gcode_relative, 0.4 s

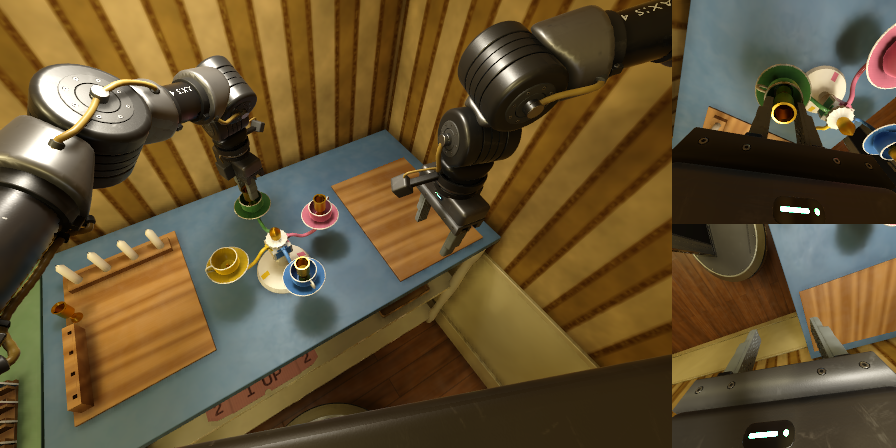R 411 -235 1080, 0 0 -100, 97 24 0, 70. L 669 117 970, 0 0 -100, -77 -63 0, 30. Base. Camera 124 -12 1533, 59 -9 -80, -16 -99 0

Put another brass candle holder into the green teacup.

T2 G91 G1 X0.3 Y0.2 Z3.1 A0.1 B0.0 C-46.8 S0.0
